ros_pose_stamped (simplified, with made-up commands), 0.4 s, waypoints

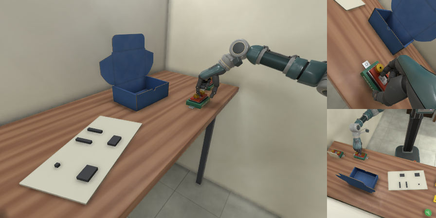R 405 -557 53, -1 0 -100, 99 13 -1, 23, tips 15 21 125, 14 74 126, 7 43 74, -10 40 66, -22 39 59. Base. Camera 346 189 345, 28 -84 -46, -94 -34 5
pose: {position: {x: 0.4052, y: -0.5566, z: 0.0535}, orientation: {x: -0.659, y: -0.752, z: 0.004, w: 0.001}}
gripper: {position: 0.0231}
thumb: {thumb_x: 0.0151, thumb_y: 0.0209, thumb_z: 0.1246}
index: {index_x: 0.0137, index_y: 0.0744, index_z: 0.1257}
middle: {middle_x: 0.0066, middle_y: 0.0435, middle_z: 0.0740}
ring: {ring_x: -0.0098, ring_y: 0.0404, ring_z: 0.0657}
little: {little_x: -0.0217, little_y: 0.0389, little_z: 0.0593}
base: {forward: 0.0000, left: 0.0000, turn_left: 0.000}

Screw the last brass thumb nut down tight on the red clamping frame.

pose: {position: {x: 0.4154, y: -0.5271, z: 0.0543}, orientation: {x: -0.659, y: -0.752, z: 0.003, w: 0.005}}
gripper: {position: 0.0204}
thumb: {thumb_x: 0.0152, thumb_y: 0.0209, thumb_z: 0.1246}
index: {index_x: 0.0162, index_y: 0.0697, index_z: 0.1255}
middle: {middle_x: 0.0066, middle_y: 0.0436, middle_z: 0.0742}
ring: {ring_x: -0.0098, ring_y: 0.0401, ring_z: 0.0655}
little: {little_x: -0.0215, little_y: 0.0389, little_z: 0.0593}
base: {forward: -0.0003, left: 0.0002, turn_left: 0.001}
